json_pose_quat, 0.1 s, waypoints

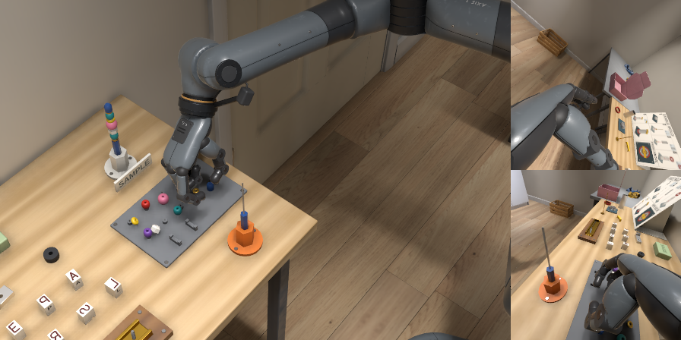R 609 -21 59, -36 7 -93, 45 89 -11, 14, tips 17 25 108, 26 65 109, 6 44 75, -13 40 67. L 246 505 342, 95 -18 -27, -7 -92 39, 96, tips 17 13 122, 29 -106 123, 6 -107 125, -18 -107 121. Base. Camera 293 724 1099, 19 -60 -77, -96 -30 0
{"right": {"position": [0.609, -0.021, 0.059], "rotation": [0.188, -0.239, -0.953, 0.008], "gripper": 0.014, "thumb": [0.017, 0.025, 0.108], "index": [0.026, 0.065, 0.109], "middle": [0.006, 0.044, 0.075], "ring": [-0.013, 0.040, 0.067]}, "left": {"position": [0.246, 0.505, 0.342], "rotation": [0.180, 0.790, 0.089, 0.579], "gripper": 0.096, "thumb": [0.017, 0.013, 0.122], "index": [0.029, -0.106, 0.123], "middle": [0.006, -0.107, 0.125], "ring": [-0.018, -0.107, 0.121]}, "base": [0.000, 0.000, 0.000]}

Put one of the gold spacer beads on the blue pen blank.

{"right": {"position": [0.622, -0.029, 0.050], "rotation": [0.141, -0.221, -0.965, 0.014], "gripper": 0.010, "thumb": [0.017, 0.027, 0.107], "index": [0.026, 0.061, 0.108], "middle": [0.006, 0.044, 0.074], "ring": [-0.013, 0.040, 0.066]}, "left": {"position": [0.246, 0.505, 0.343]}}
